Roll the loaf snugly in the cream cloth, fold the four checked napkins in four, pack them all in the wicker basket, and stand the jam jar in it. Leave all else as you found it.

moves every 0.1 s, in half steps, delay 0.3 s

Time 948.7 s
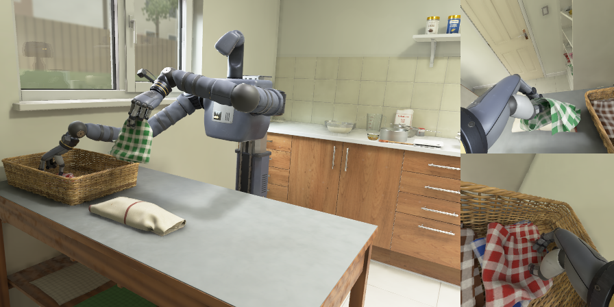C512 R321609595501600500402501482032t515523624i523570625m506570625r490540566l478539559e398572660 L421544540464593495524515596000t514465625i525451625m506450626r490457556l478458551e515517529

R502508500
R500508500
R500508500
R496504498
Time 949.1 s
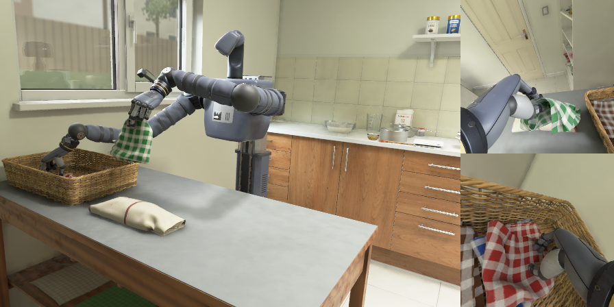C512 R321611595501600500402501482032t515523624i523570625m506570625r490540566l478539559e398573660 L421544540464593495524515596000t514465625i525451625m506450626r490457556l478458551e515517529

R494502498
R492500496
R490500496m500501500
R490502496
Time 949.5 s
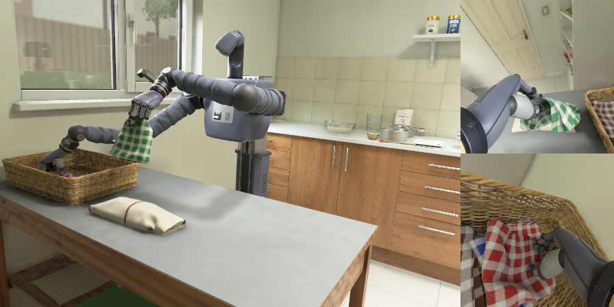C512 R321612595501600500402501482032t515523624i523570625m506570625r490540566l478539559e398573659 L421543540464593495524515596000t514465625i525451625m506450626r490457556l478458551e515517529

R492502496
R492500496
R492500494m500502501
R490502494
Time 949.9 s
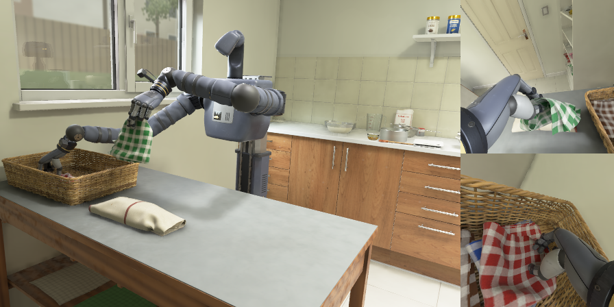C512 R319612594501600500402501482032t515523624i523570625m506570625r490540566l478539559e397571658 L421544540464593495524515596000t514465625i525451625m506450626r490457556l478458551e515517529

R490500496
R490500496m501501501
R492502496
R492502496
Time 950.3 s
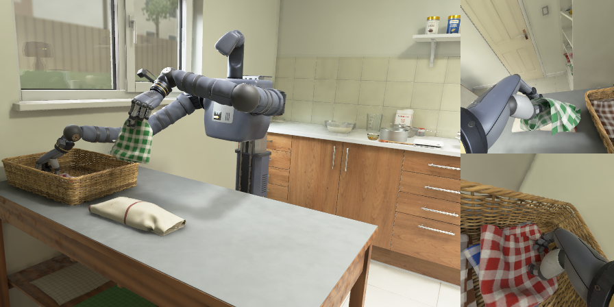C512 R317612593501600500402501482032t515523624i523570625m506570625r490540566l478539559e397570655 L421544540464593495524515596000t514465625i525451625m506450626r490457556l478458551e515517529

R492500496m500502500
R494500498
hold
hold
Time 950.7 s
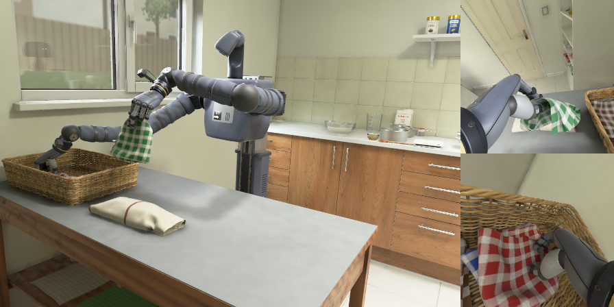C512 R315612592501600500402501482032t515523624i523570625m507570625r490540566l478539559e396568654 L421543540464593495524515596000t514465625i525451625m506450626r490457556l478458551e515517529

hold
R500502500
R500498500
R500488500
R500476502500498502500
R502466502m500499500
R508458504t500491500i500509500m500508500e492496516
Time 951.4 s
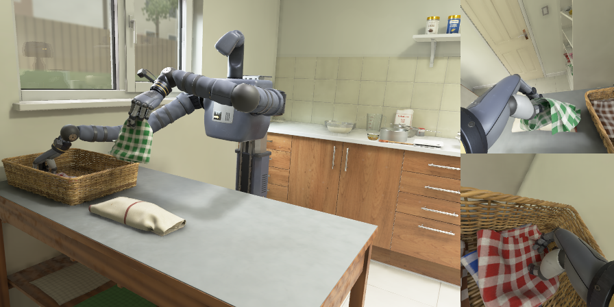C512 R314612592501600500402501482032t515523624i523570625m507571625r490540566l478539559e396567653 L421544540464593495524515596000t514465625i525451625m506450626r490457556l478458551e515517529

R516452504498498500500
R526450503500496500500t500493500
R534446505500496500500
R540442503500494500500
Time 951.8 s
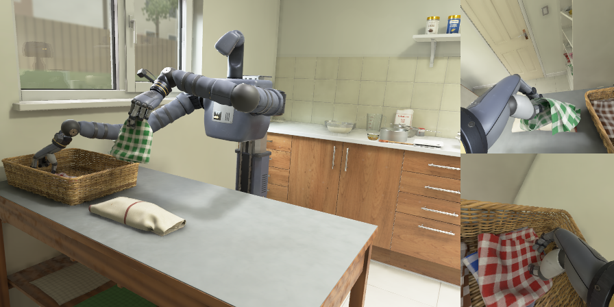C512 R315606592500600500402500482036t515521624i523572625m507573625r490540566l478539559e395566655 L421544540464593495524515596000t514465625i525451625m506450626r490457556l478458551e515517529

R544442505500494498500
R542442505500494498500
R542442505500494498500
R538450503
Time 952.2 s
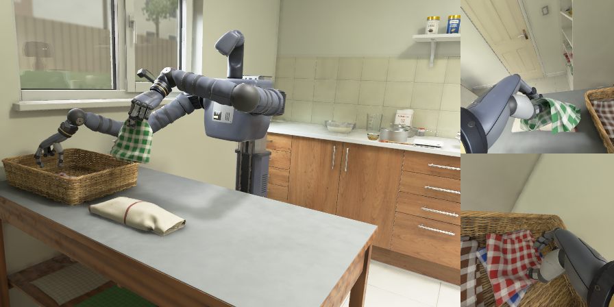C512 R322594593499600500402499478050t515514624i523579625m507579625r490540566l478539559e395568660 L421544540464593495524515596000t514465625i525451625m506450626r490457556l478458551e515517529

R528460501500496500500
R516476502
R506490502
R502498500
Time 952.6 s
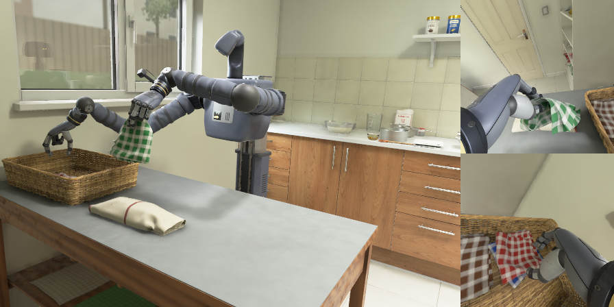C512 R330583594500600499403499475050t515514624i523579625m507579625r490540566l478539559e394568662 L421544540464593495524515596000t514465625i525451625m506450626r490457556l478458551e515517529

hold
hold
R510492502500494500500
R522482502500488502500
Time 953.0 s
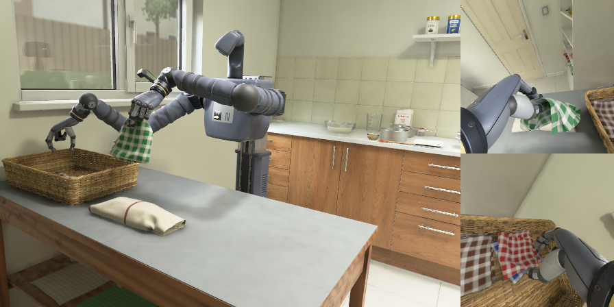C512 R333579594499600499404499473050t515514624i523579625m507579625r490540566l478539559e394568662 L421544540464593495524515596000t514465625i525451625m506450626r490457556l478458551e515517529

R536472503498480506500
R546464503498474506500
R550460505498472506500
R550460505498472506500
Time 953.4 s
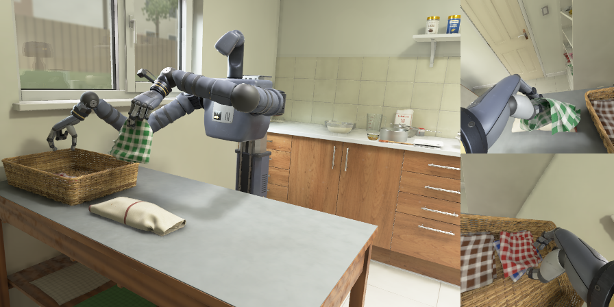C512 R335577594499600499405499469050t515514624i523579625m507579625r490540566l478539559e394569664 L421544539464593495524515596000t514465625i525451625m506450626r490457556l478458551e515517529

R550466503496472506500
R550474503496472504500
R550480505494472504500e501506530
R550486505494472504500
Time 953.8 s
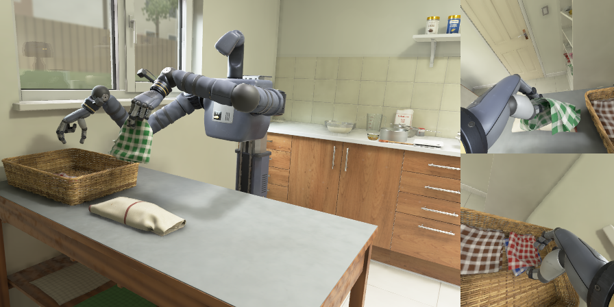C512 R345569595494600497413493451050t515514624i523579625m507579625r490540566l478539559e394570669 L421544540464593495524515596000t514465625i525451625m506450626r490457556l478458551e515517529

R550488505494472504500
R550488505494472504500
R548488505494472504500
R548490505494472502500
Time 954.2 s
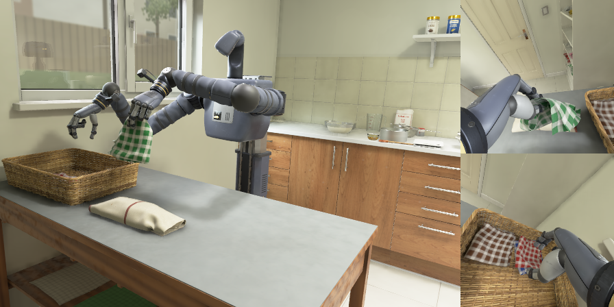C512 R356564596491599492426488434050t515514624i523579625m507579625r490540566l478539559e394572675 L421544540464593495524515596000t514465625i525451625m506450626r490457556l478458551e515517529

R548490505494470502500
R548488505494470504500
R548488505494472504500
R548488505494474504500
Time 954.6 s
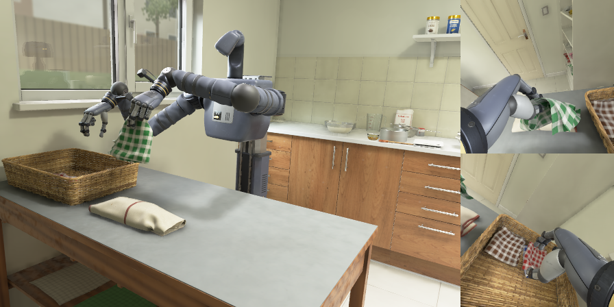C512 R367562596490598485442482421050t515514624i523579625m507579625r490540566l478539559e396574680 L421544539464593495524515596000t514465625i525451625m506450626r490457556l478458551e515517529

R538492505494478502500
R528494503496484502500
R514496502498490500500
hold
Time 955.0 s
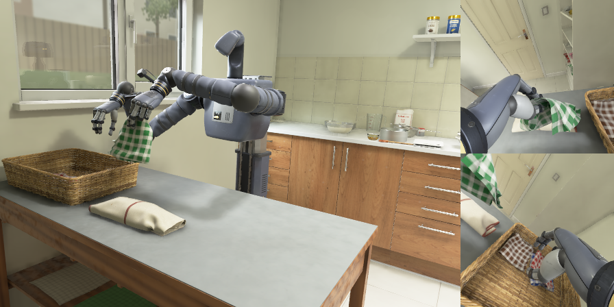C512 R377559597490597479460477411050t515514624i523579625m507579625r490540566l478539559e397576684 L421544540464593495524515596000t514465625i525451625m506450626r490457556l478458551e515517529

hold
B500500499
B500500492
B500500478
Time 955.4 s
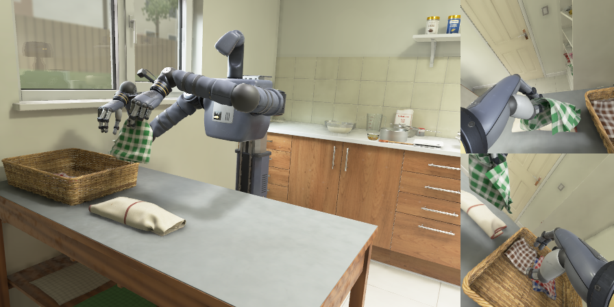C512 R381558598492597476468475409050t515514624i523579625m507579625r490540566l478539559e398576685 L421544540464593495524515596000t514465625i525451625m506450626r490457556l478458551e515517529

L498500502 B500500461
R498500504 B500500447
R498500506 L496500506 B500500437
B500500431
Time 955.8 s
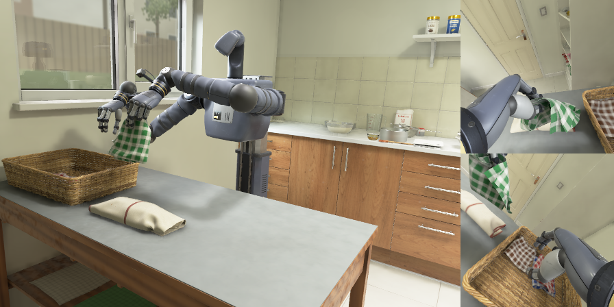C512 R380558601491597477465475410050t515514624i523579625m507579625r490540566l478539559e399576688 L418544542464593496527515595000t514465625i525451625m506450626r490457556l478458551e512517529

R500500502 L500498502 B500500429
B500500431
B500500437
B500500447
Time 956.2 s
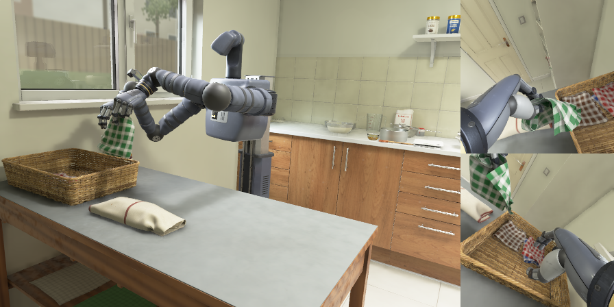C512 R372559627487597478450475417050t515514624i523579625m507579625r490540566l478539559e406576709 L399544562464593502544515589000t514465625i525451625m506450626r490457556l478458551e489517532

L502500498 B500500460
R502498496 B500500475
L502500494
R502500494 L502500494
